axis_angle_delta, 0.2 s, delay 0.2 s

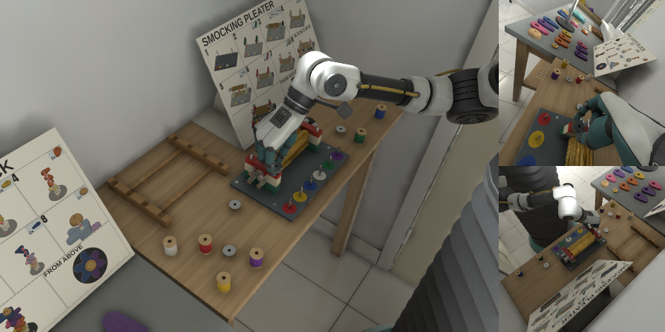R 446 -327 97, 0 0 -100, 80 60 0, 7, tips 5 31 125, 25 60 126, 7 45 70, -10 41 62, -21 40 56. Base. Camera 538 357 789, -4 -70 -71, -100 2 3

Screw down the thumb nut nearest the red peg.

position: 0.0 0.0 0.0; rotation: -0.53 0.73 -0.43 0.1; gripper: 0.0; thumb: 1.4 1.3 -0.5; index: -0.7 -1.3 -0.6; middle: 0.0 0.0 -0.1; ring: 0.0 0.0 -0.1; little: 0.0 0.0 0.0
base: 0.0 0.0 0.0
